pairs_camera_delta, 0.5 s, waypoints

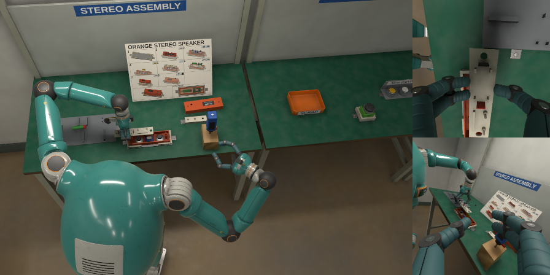R 52 51 1544, -80 -50 33, 54 -84 3, 35, tips 0 -26 145, 12 25 146, -12 25 146. L -375 -22 1768, -6 52 85, -13 -85 51, 34, tips 0 27 130, 12 -24 131, -12 -24 130. Base. Camera 1591, 5 -51 -86

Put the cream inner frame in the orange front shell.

R: grip=+1 thumb thumb_x=+0 thumb_y=+0 thumb_z=+0 index index_x=+0 index_y=+0 index_z=+0 middle middle_x=+0 middle_y=+0 middle_z=+0 | L: position x=+68 y=+7 z=+4 rotation rx=+0.1 ry=+0.3 rz=-0.2 grip=-15 thumb thumb_x=+0 thumb_y=-6 thumb_z=-2 index index_x=+0 index_y=+5 index_z=-2 middle middle_x=+0 middle_y=+5 middle_z=-2 | base forward=+0 left=+0 turn_left=+0.0
